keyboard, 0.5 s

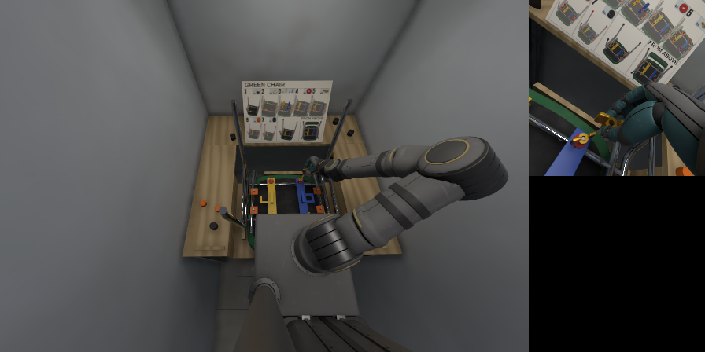R 198 705 407, -22 98 0, 4 1 100, 11, tips 13 27 104, 20 50 105, 5 50 105. Base. Head 0 62. Camera 915, 0 88 47, 100 0 0

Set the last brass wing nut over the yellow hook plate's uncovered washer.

> a105 f42 i2 q13 j1 x11
